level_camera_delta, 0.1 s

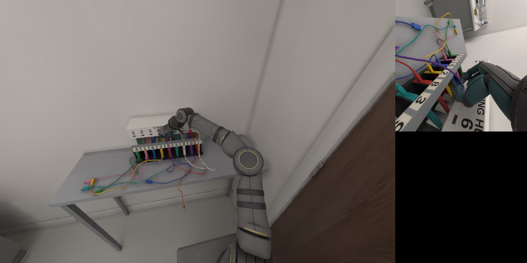R -172 450 572, -9 86 50, -98 0 -19, 0, tips 17 31 89, 17 43 90, 6 38 52. Base. Camera 1483, 0 59 81, 100 0 0

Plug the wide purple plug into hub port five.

R500502509500500500500t500512495i502489494m500500501 B500500500
